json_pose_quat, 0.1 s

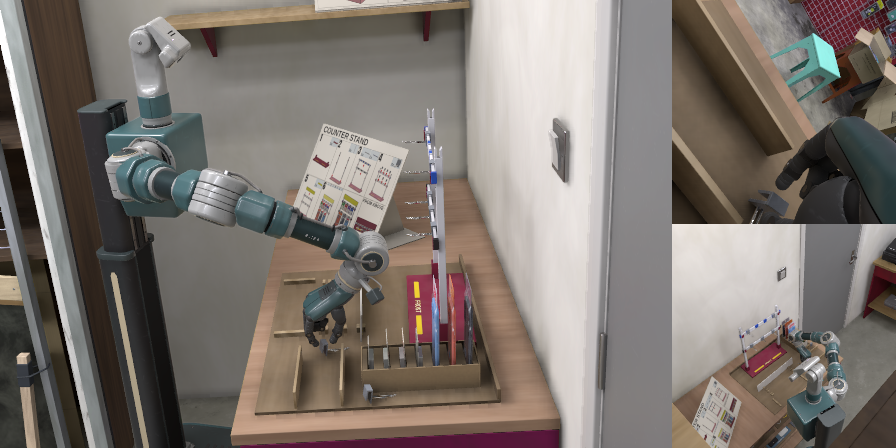R 523 -276 45, -12 21 -97, -87 -50 0, 11, tips 15 29 124, 15 65 125, 7 44 74, -10 40 66, -22 39 59. Base. Camera 1059 -1730 903, -30 88 -36, 95 29 -8
{"arm": {"position": [0.523, -0.276, 0.045], "rotation": [0.061, -0.859, 0.498, 0.106], "gripper": 0.011, "thumb": [0.015, 0.029, 0.124], "index": [0.015, 0.065, 0.125], "middle": [0.007, 0.044, 0.074], "ring": [-0.010, 0.040, 0.066], "little": [-0.022, 0.039, 0.059]}, "base": [0.000, 0.000, 0.000]}

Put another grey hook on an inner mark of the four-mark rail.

{"arm": {"position": [0.520, -0.274, 0.034], "middle": [0.007, 0.043, 0.074], "little": [-0.021, 0.039, 0.059]}}
